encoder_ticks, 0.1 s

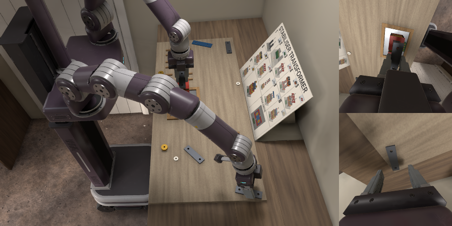R joints 24 68 11 50 4 35 -10, 621 -429 78, 28 -8 -96, 29 96 0, 68. L joints -32 16 35 88 0 42 -58, 396 -19 197, -1 0 -100, -100 -1 1, 25. Torso joints 813. Base. Camera 428 -837 1007, -8 62 -78, 100 1 -9
2320,2817,2174,2615,2092,2441,1935,68,1688,2230,2446,3046,2052,2521,1388,25,813,0,0,2048

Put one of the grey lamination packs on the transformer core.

2322,2825,2174,2610,2097,2439,1923,38,1694,2223,2452,3055,2052,2508,1380,0,813,0,0,2048
